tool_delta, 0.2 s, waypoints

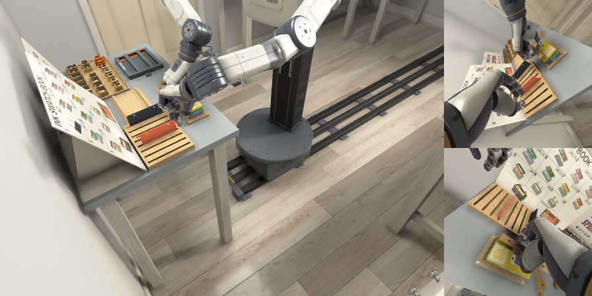R -174 604 811, 5 100 -1, -84 3 -54, 5, tips 18 32 107, 19 58 109, 6 45 63, -10 43 56, -22 42 51. L -159 529 626, -31 95 -8, 53 10 -84, 13, tips 15 -33 124, 23 -61 125, 7 -61 126, -10 -40 66, -21 -39 59. Base. Camera 1467, -5 72 69, 100 6 0

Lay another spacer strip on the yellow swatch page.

R500500503500500500495t501508496i501492496m500499501r500500500l500500500 L500500500500500500499t500499500i500500500r500500500l500500500 B500500500
